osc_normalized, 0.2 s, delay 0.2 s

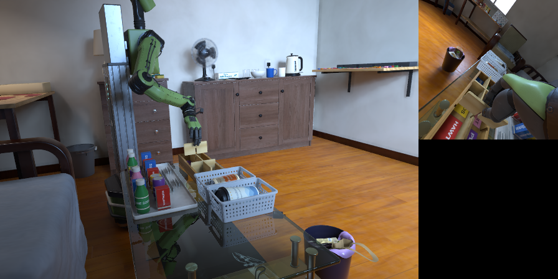R 166 -461 550, -10 -7 -99, -9 -99 8, 1, tips 15 38 124, 24 55 125, 6 55 125, -10 43 56. Base. Camera -360 -1727 903, 42 88 -24, 90 -44 -4

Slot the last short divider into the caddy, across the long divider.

[0.000, -0.003, -0.025, 0.014, 0.004, 0.000, 1.00, 0.000, 0.000, 0.000, 0.000, 0.000, 0.000, 0.000, 0.000, 0.000, 0.000, 0.000, 0.000, 0.000, 0.000, 0.000]
